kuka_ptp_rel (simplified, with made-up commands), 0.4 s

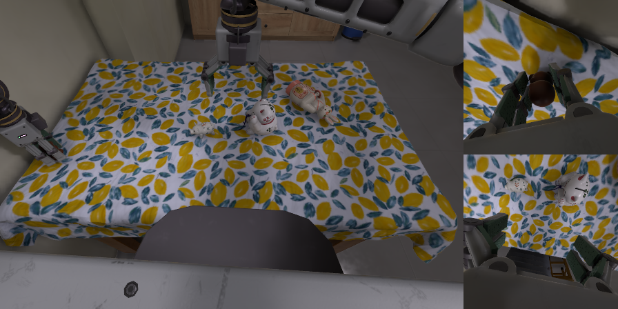R joints 98 22 -84 97 -82 98 -104, 507 19 249, 0 0 -100, 0 -100 0, 112. L joints -17 68 19 104 -110 95 -44, 439 576 46, 1 0 -100, 77 64 0, 42. Torso joints 249. Camera 97 7 575, 57 3 -82, 6 -100 0

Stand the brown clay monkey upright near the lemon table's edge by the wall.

L: PTP_REL {A1 10.49, A2 4.75, A3 -12.00, A4 -4.56, A5 3.39, A6 -2.70, A7 0.75}
L: GRIP(39.0)
